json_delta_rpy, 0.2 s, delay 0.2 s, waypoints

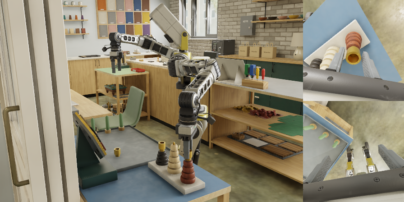R 465 -24 1183, 0 0 -100, 0 -100 0, 110. L -49 735 963, 0 0 -100, 14 99 0, 40. Base. Camera -127 1788 1417, 19 -95 -23, -98 -19 -3

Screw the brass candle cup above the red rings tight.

{"right": {"position": {"x": 0.1, "y": 0.2, "z": 0.0}}, "left": {"position": {"x": 0.5, "y": 0.2, "z": 0.9}, "rotation": {"roll": 0.1, "pitch": 0.0, "yaw": 52.0}}}
